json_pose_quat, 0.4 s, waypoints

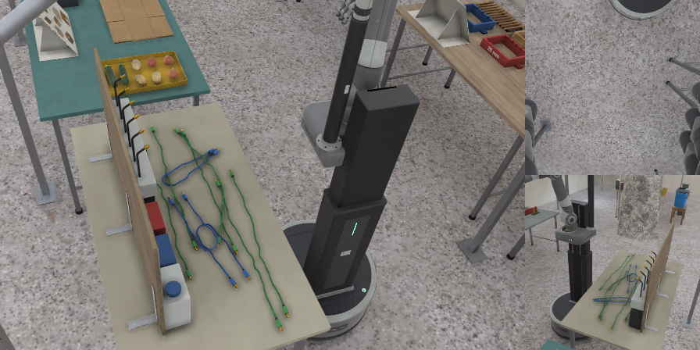R 504 -208 1344, 0 0 -100, 0 100 0, 152, tips 0 -92 176, 30 90 178, 0 90 178, -30 90 178. Base. Camera -1217 903 2454, 62 -28 -73, -31 -95 9
{"arm": {"position": [0.504, -0.208, 1.344], "rotation": [0.000, 0.000, -1.000, 0.000], "gripper": 0.152, "thumb": [0.000, -0.092, 0.176], "index": [0.030, 0.090, 0.178], "middle": [0.000, 0.090, 0.178], "ring": [-0.030, 0.090, 0.178]}, "base": [0.000, 0.000, 0.000]}

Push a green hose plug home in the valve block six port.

{"base": [0.000, 0.000, 0.233]}
